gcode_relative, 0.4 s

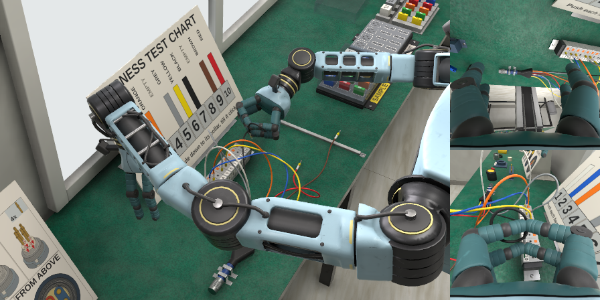R 522 -103 113, 13 93 -35, 99 -9 12, 0, tips 19 -4 109, 19 6 109, -19 5 108, -19 -6 109. L 560 182 172, -30 -14 -94, 21 -97 8, 112, tips 19 66 131, 19 -66 131, -19 -66 131, -19 66 131. Base. Camera 16 854 1121, 36 -61 -70, -85 -52 1

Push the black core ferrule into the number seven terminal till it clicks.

T1 G91 G1 X13.4 Y19.5 Z-9.0 A13.4 B2.6 C-6.4 S0.0
T1 M100 (thumb) 0.0 1.1 -2.1
T1 M100 (index) 0.0 -1.7 -3.0
T1 M100 (middle) 0.0 -1.5 -3.0
T1 M100 (ring) 0.0 2.0 -3.0
